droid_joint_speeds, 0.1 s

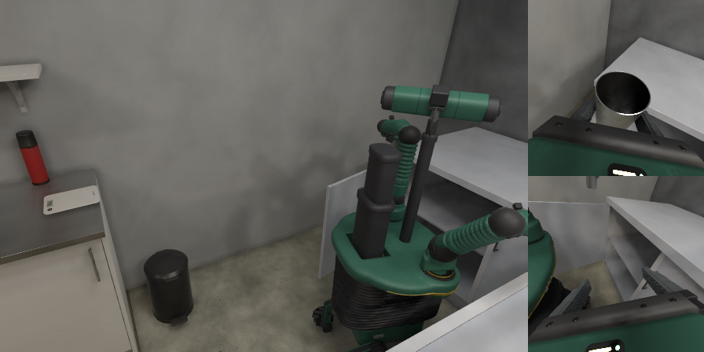R joints 96 37 95 130 29 46 55, 394 -72 403, 18 83 -53, 94 3 35, 110. L joints 123 -6 42 113 66 45 97, 306 632 519, 68 48 -55, 58 -82 0, 68. Torso joints 360. Base. Camera -810 -1109 1292, 15 87 -47, 98 -17 0

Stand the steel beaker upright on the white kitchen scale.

[-0.01, 0.00, -0.01, -0.01, 0.00, 0.00, 0.00, 0.00, -0.58, -0.08, -0.79, -0.44, -0.62, 0.08, 0.94, 0.47, -0.001, 0.000, 0.000, 0.00]
